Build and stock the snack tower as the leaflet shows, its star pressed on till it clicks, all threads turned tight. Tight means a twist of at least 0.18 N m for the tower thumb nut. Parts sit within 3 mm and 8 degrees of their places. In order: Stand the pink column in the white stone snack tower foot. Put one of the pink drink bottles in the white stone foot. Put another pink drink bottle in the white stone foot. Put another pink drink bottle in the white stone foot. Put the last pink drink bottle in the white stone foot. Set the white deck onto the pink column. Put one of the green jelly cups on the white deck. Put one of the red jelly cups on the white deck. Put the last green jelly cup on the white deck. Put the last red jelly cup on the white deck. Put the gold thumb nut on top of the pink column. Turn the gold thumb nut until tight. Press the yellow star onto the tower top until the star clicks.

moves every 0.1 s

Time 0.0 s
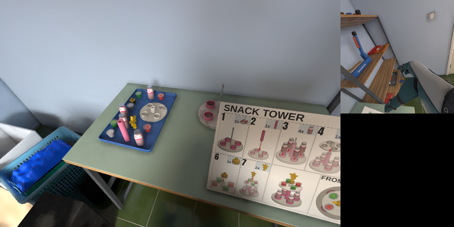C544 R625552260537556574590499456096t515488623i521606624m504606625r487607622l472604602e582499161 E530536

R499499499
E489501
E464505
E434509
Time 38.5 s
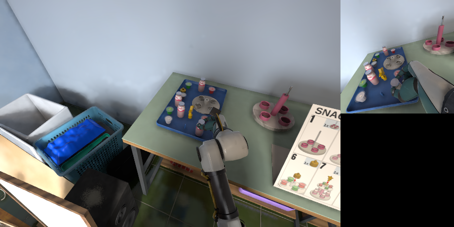C546 R535627358446565554570500571012t515528624i516567625m506543571r490540564l479539557e549638244 E486537

R500480498500506500500i501489497m500500497r500500497l501501497
R504469500501510500500m500500497
R510465502501515500500m500500497r500500497l500500498
R517467503500518500500m500500497r500500497l500500498
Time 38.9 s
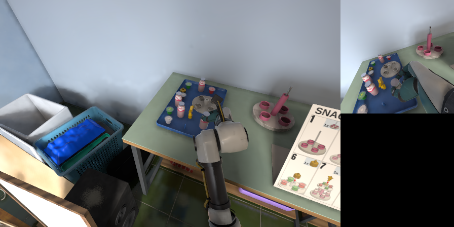C546 R539615359456564563582500558012t515528624i515567625m507544567r490540560l479540555e542637251 E486537

R523470505500519500500
R528476507500519500500m500500497r500501497l500501498
R532479508500520500500
R533484508500520500500
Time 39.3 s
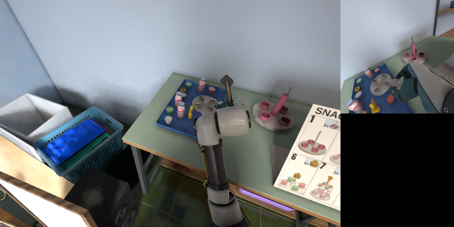C546 R552605363474564572594501533012t515528624i515567625m507544564r490541557l479541552e542633262 E486537

R533486509500519499500m500501498r500501499l500501499
R534489509500519499500
R535491509500519500500
R535494509500519500500m500501500r499501499
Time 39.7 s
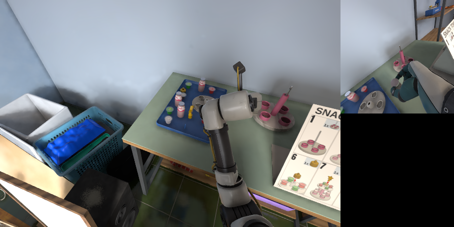C546 R568601368495564576600501506013t515528624i515567625m507545563r490542557l478542551e549629272 E486537

R536496510500519499500
R535499510500519499500
R535501510500519500500
R535504510500519500500
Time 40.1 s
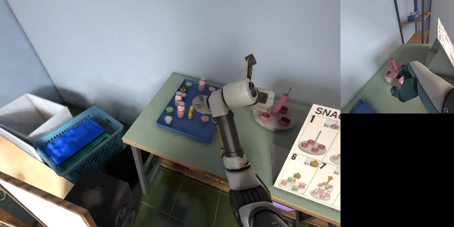C546 R585601373517565575597500478013t515528624i515567625m507545563r490542556l478542551e555623279 E486537

R535507510500519500500
R534510510500519500500
R533512509500519499500
R532515509500519499500
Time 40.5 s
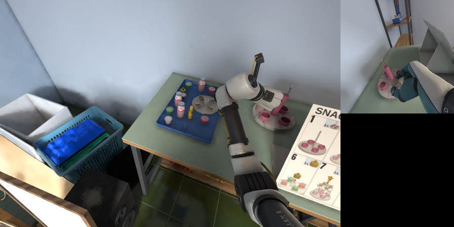C546 R601607377537565567587500452013t515528624i515567625m507545563r490542556l478542551e558616286 E486537

R531519509500519500500
R527520509501518500500
R522519507501515500500
R515514503500511500500
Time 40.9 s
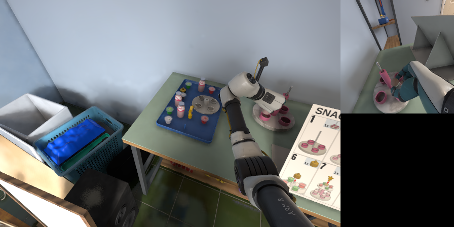C546 R612615381552564556573500432013t515528624i515567625m507545563r490542556l478542551e558608294 E486537

hold
R500500498
hold
hold
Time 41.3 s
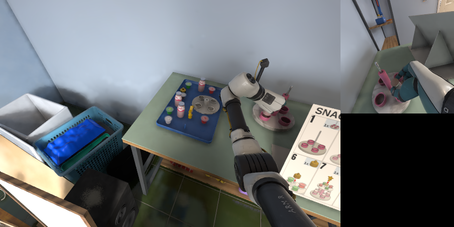C546 R613616381554565555571500430013t515528624i515567625m507545563r490542556l478542551e558607295 E486537

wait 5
R500498498
hold
hold
R499498497
hold
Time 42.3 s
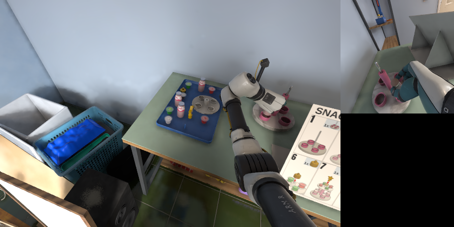C546 R613616381553565555571500430013t515528624i515567625m507545563r490542556l478542551e558607295 E486537

R499499498
R499503499500500499500
R499507499500500498500
R499509499
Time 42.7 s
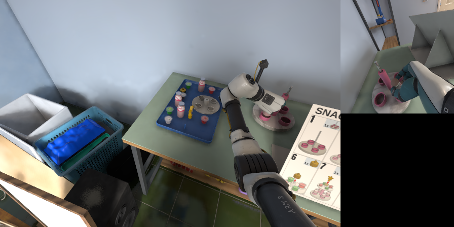C546 R613617381554564554571499430013t515528624i515567625m507545563r490542556l478542551e557607295 E486537

R499509498
R498510498
R498512498
R499508498
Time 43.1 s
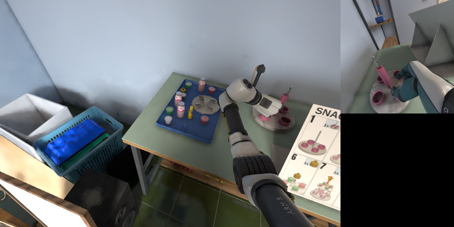C546 R613622381555564554571499430013t515528624i515567625m507545563r490542556l478542551e557608295 E486537

hold
hold
hold
Rt500506499i501494499
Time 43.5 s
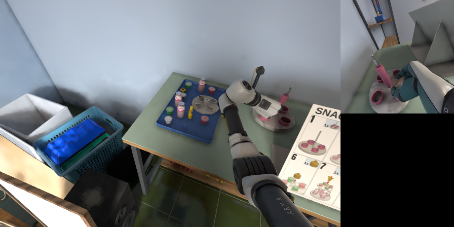C546 R613623381555564554571499430013t515528624i515567625m507545563r490542556l478542551e557608294 E486537

Rt499500500i500499500
Rt500498500i500502500
Rt500496500i500504500
Rt500493500i500506500m500499503r500499502l500499502
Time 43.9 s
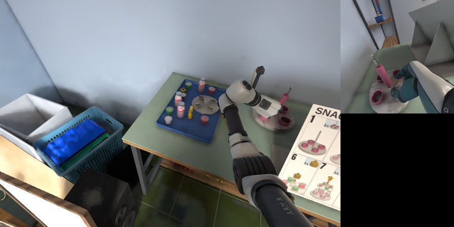C546 R613623381555564554571499430018t515525624i515570625m507545563r490542556l478542551e557608294 E486537

Ri500506500m500499506r501497503l500498504
Ri500503500r500499506l500499503
Rm500500506r500499504l501498503
Rm500500505r500500503l501498503
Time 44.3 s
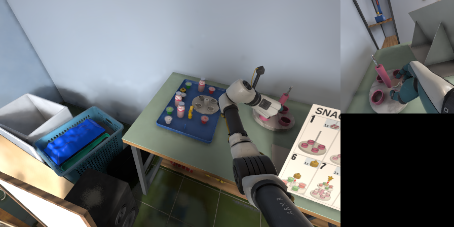C546 R613623381555564555571499430025t515520624i515574625m507544570r490540562l478539555e557608294 E486537

Rm500499505r500500502
Rr500500502l500500502
Rr500500502
R495494494r500500502l501500501
R488486487500498499500r500500502l501500502
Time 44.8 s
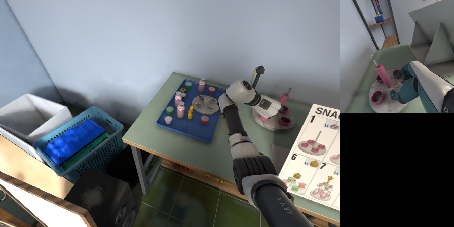C546 R613622380555564554571499430024t515519624i515574625m507543574r490540564l478539558e557609294 E486537

R483480482500494499500
R480477479501488499500
R477476479501484499500l500501500
R475476480501482499500
